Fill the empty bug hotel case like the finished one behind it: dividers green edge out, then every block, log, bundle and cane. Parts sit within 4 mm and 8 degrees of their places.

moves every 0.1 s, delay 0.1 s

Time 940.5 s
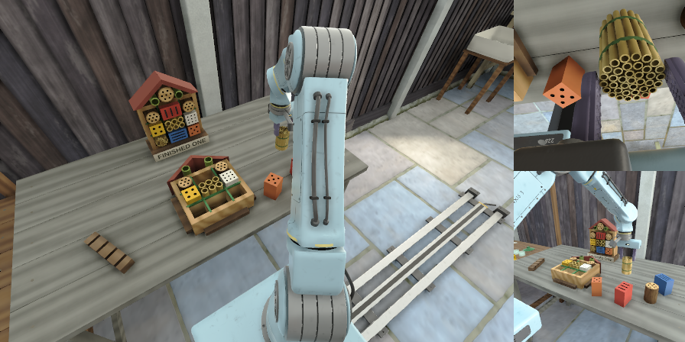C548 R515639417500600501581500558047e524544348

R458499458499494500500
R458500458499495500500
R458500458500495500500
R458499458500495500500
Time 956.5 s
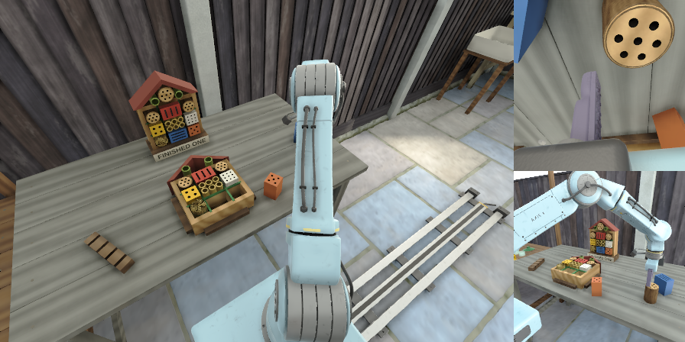C548 R547657438501600501559500419072e531568367

R508516501499489500500
R506515499500493500500
R503511498
R500506499
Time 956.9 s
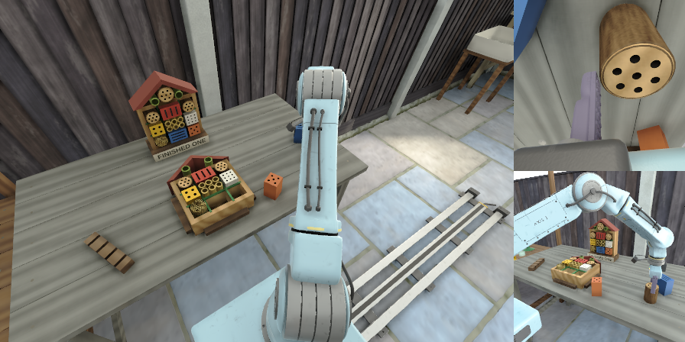C548 R550662438501600500567500426072e534571368

R500502500
hold
R500500500500500500472
R500500500
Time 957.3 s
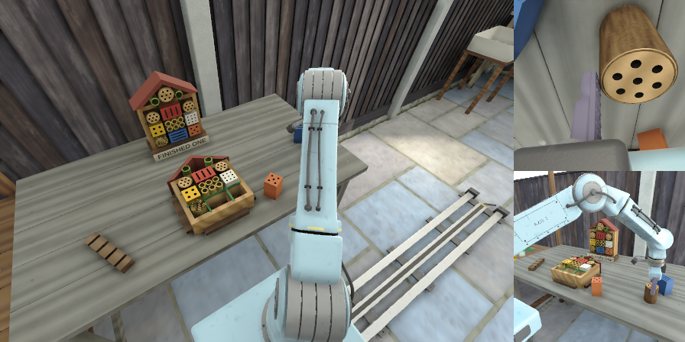C548 R550663438501600500567500426071e534572369

hold
hold
hold
hold
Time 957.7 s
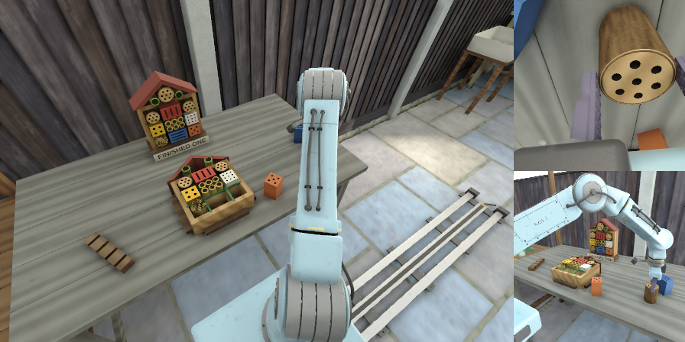C548 R550663438501600500567500426055e534572369

hold
hold
R500494500
R500486500
R500473500
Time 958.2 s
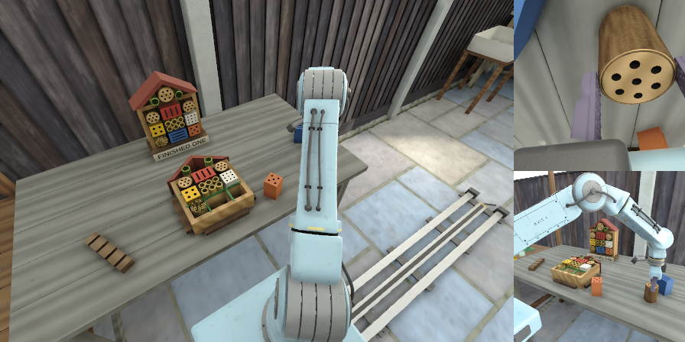C548 R550661438501600500567500426054e534570368

R500463500
R498457499
R494458498
R483469496500501500500
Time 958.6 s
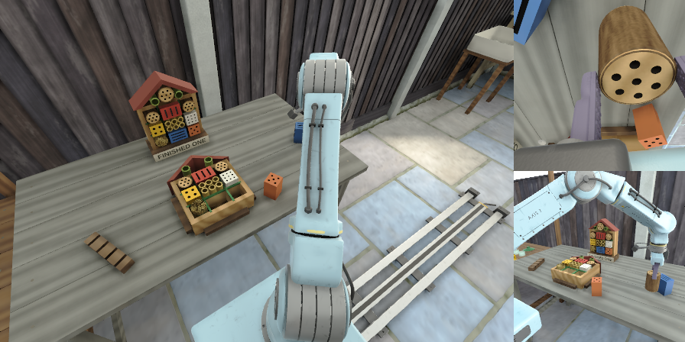C548 R549645438501600501567500426054e533564364

R471482493
R456492489500502500500
R447497486500502500500
R441499485500502500500
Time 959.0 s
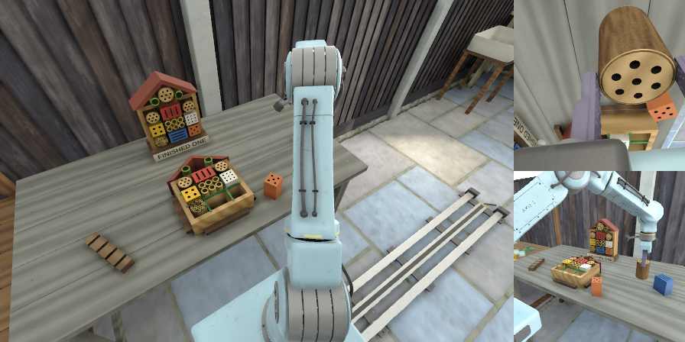C548 R534638434501600501565500424054e526557359

R438499485499503500500
R437499484499503500500
R438498484500502500500
R439498485500502500500
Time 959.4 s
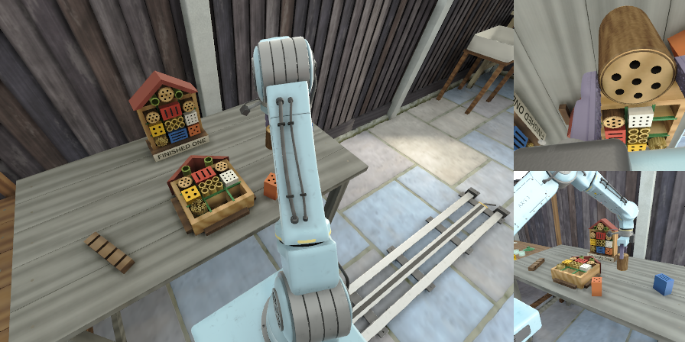C548 R507638427501600500562500422054e511551354

R438499485500502500500
R438499485500502500500
R439498484500503500500e473501490
R439499485
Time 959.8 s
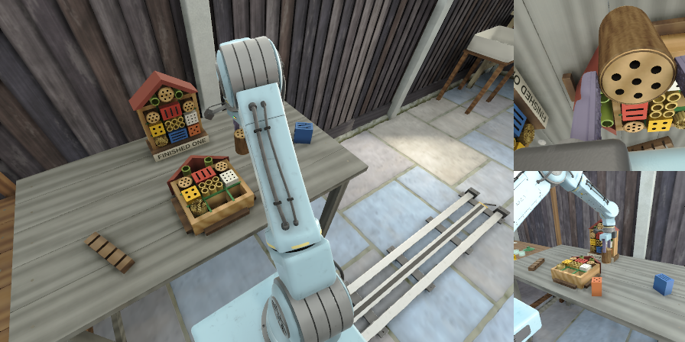C548 R479637420501600501559500420054e497550349

R439499485500502500500
R442499485500502500500
R448499487500502500500
R457500490500502501500
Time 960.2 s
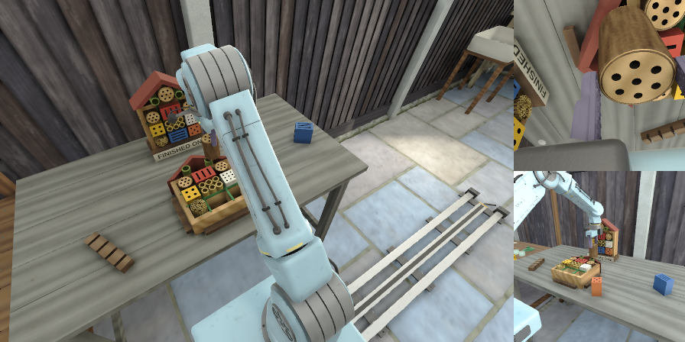C548 R453637413501600501557500418054e484552345

R466501492
R480504495
R491507498500500500500
R499505499
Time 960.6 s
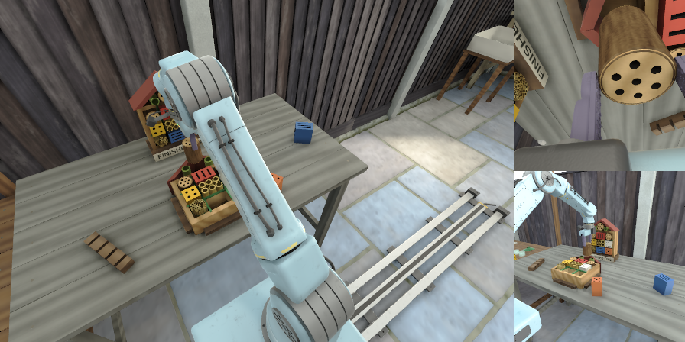C548 R440638410501600501555501417054e476556343

hold
hold
hold
R500504501
R501507501
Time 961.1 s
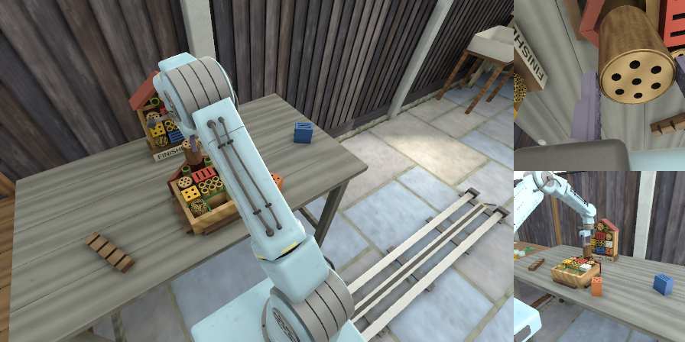C548 R440639410501600501555500417054e476556343

R501510500
R500511500
R500514500
R500518500
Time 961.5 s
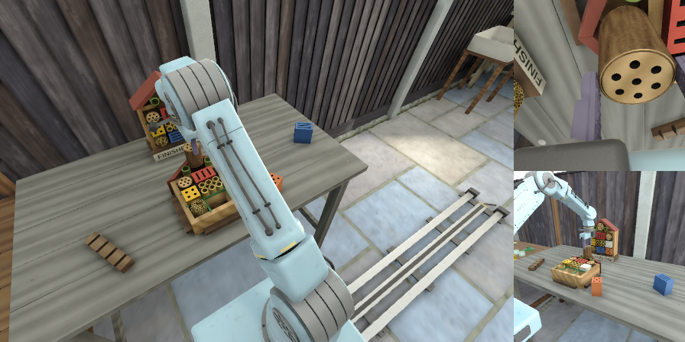C548 R440644410501600501555501417054e475558345

R500522500
R500526500
R500526500
R500523500
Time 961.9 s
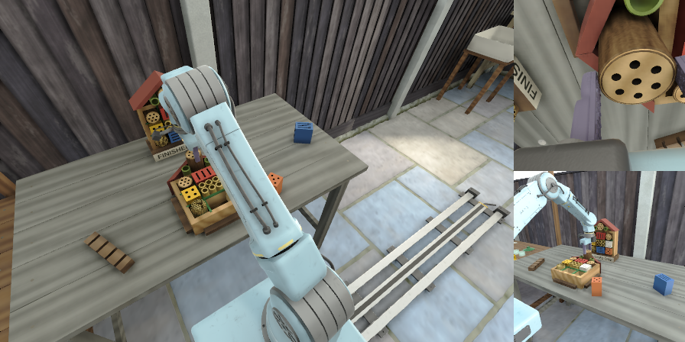C548 R440653410501600501555500417054e474562347

R500517501
R501510500500500500510
R501504500500500500505
R500502500
